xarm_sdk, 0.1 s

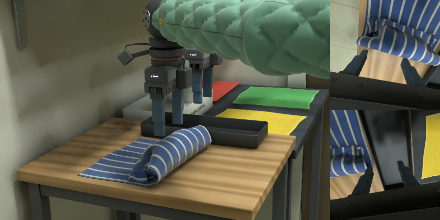R 544 327 971, 0 0 -100, 23 -97 0, 55. L 480 540 968, 0 2 -100, 23 -97 -2, 75. Camera -97 1258 1260, 61 -74 -28, -78 -62 -4
right.set_servo_cartesian([543.7, 327.4, 970.9, -179.7, -0.1, 13.4])
right.set_gripper_position(422)
left.set_servo_cartesian([479.8, 540.2, 968.0, -179.0, -0.3, 13.4])
left.set_gripper_position(577)

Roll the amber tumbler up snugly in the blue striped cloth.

right.set_servo_cartesian([526.8, 276.0, 970.9, -179.9, 0.0, 13.4])
left.set_servo_cartesian([457.6, 501.9, 951.0, -178.5, -0.3, 13.4])
